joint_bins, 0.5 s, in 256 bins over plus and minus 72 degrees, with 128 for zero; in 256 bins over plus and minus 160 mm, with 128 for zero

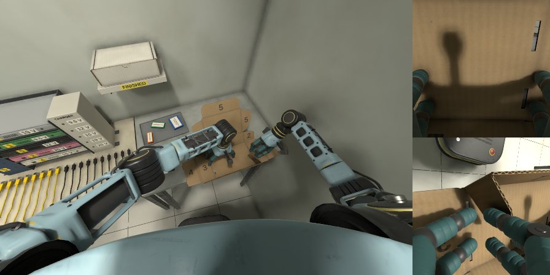R joints 12 39 -15 82 71 -93 -96, 407 -280 848, -17 49 -86, -18 84 52, 6, tips 19 -12 131, 19 10 130, -19 12 132, -19 -12 131. L joints 49 -15 -79 46 47 -78 -15, 421 -114 815, 0 0 -100, -22 97 0, 109, tips 19 63 131, 19 -63 132, -19 -62 131, -19 63 131. Torso joints 793. Base. Head -7 57. Camera 118 -8 1480, 54 -6 -84, -12 -99 0

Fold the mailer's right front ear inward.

118 123 136 128 138 129 120 20 128 128 128 128 129 128 128 128 128 128 128 128 128 128 128 128 128 128 128 215 128 128 128 128 128 128 128 128 128 128 127 129 128 128 128 128 128 128
